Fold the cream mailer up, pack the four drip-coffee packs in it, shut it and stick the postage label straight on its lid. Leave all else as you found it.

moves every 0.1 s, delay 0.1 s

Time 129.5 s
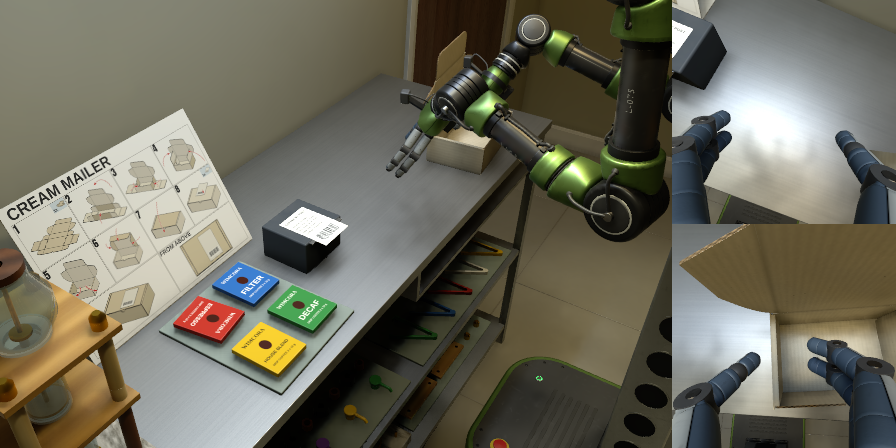C537 R569695610456587523546500589048t500467646i512532646m488532646e675662570 L528691564451585519526493596112t500565646i512436647m488436647e611662475

L430493468500476495500
L435497459499476495500
L439499454499476495500
L442501449498477495500
L444503446498477495500
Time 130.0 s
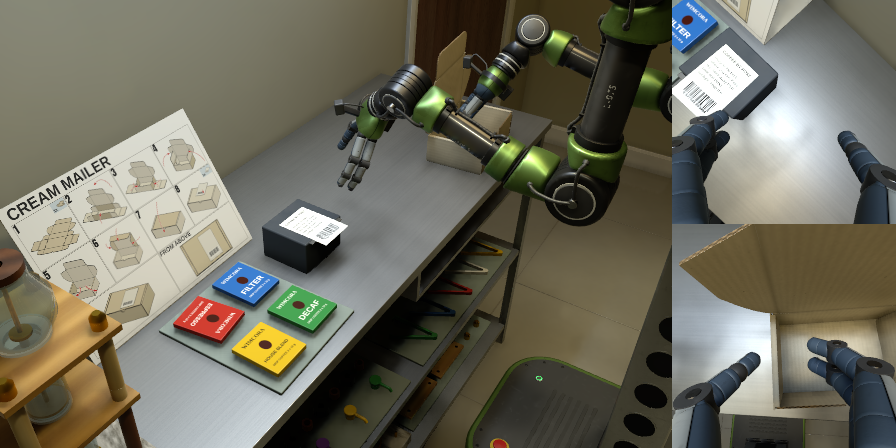C537 R569695610456587523546500589048t500467646i512532646m488532646e676662570 L497689548456590502489492599114t500566646i512435647m488435647e598663488

L448505442498477495500
L451506439498478494500
L455507437499478494500
L457508435499478494500
L460510434500478493500
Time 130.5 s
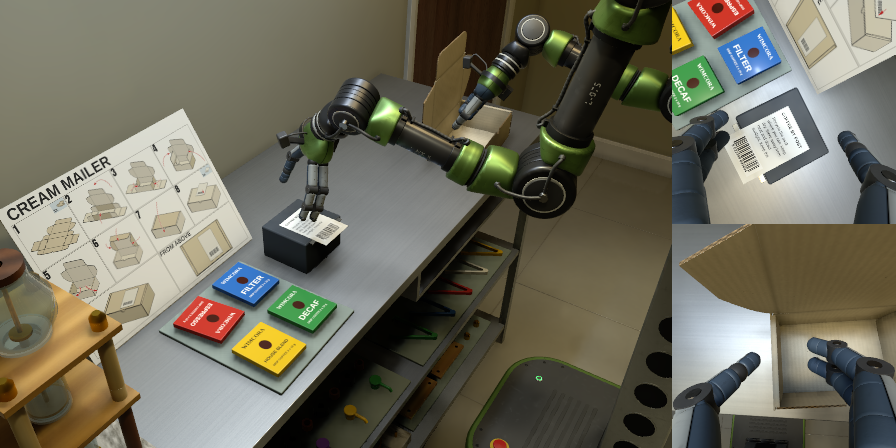C537 R569695610456587523546500589048t500467646i512532646m488532646e676662570 L475692522467593487456497590114t500566646i512435647m488435647e584662492

L461511433501478493500
L463513433502478493500
L464514433503478493500
L463515433504477493500
L461517435506476493500
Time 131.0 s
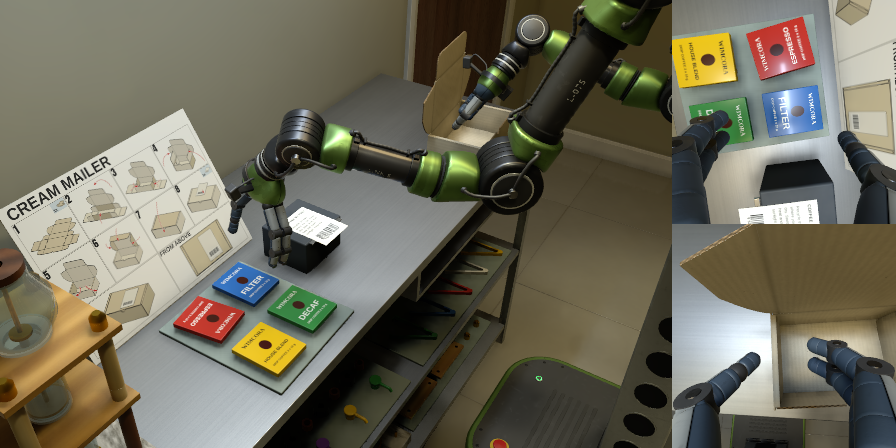C537 R569695610456587523546500589048t500467646i512532646m488532646e676662570 L457698492484597481428501570114t500566646i512435647m488435647e567657489

L456520442510474493500
L455521452513475494500
L467514470510482497500
L484506487505491499500
hold
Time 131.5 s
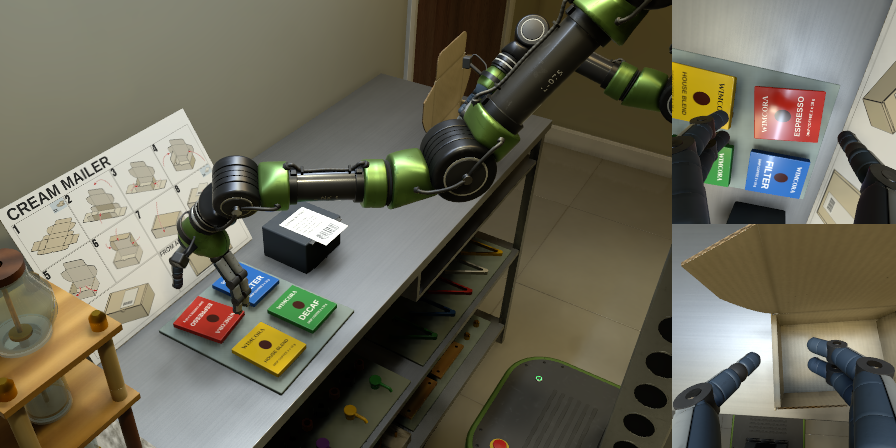C537 R569695610456587523546500589048t500467646i512532646m488532646e676662570 L440706470498600493409501542114t500566646i512435647m488435647e544645479

hold
hold
hold
hold
L501512501
